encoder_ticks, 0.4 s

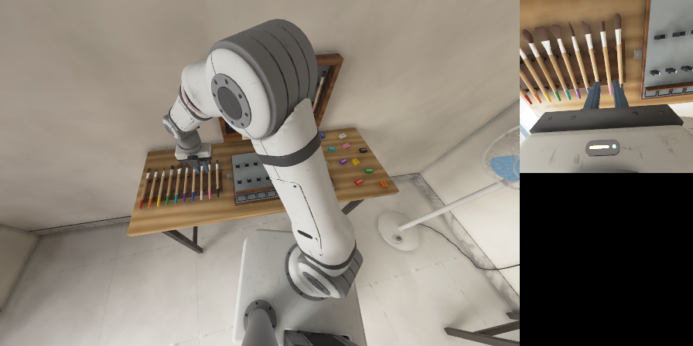R joints -53 26 106 0 48 42, 362 407 104, -1 -1 -100, 19 -98 0, 22. Torso joints 448. Base. Camera -6 156 655, 55 4 -83, 8 -100 0
1440,2345,3258,2049,2594,2530,22,448,0,0,2048

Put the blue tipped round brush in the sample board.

1395,2445,3182,2051,2570,2544,22,448,0,0,2048
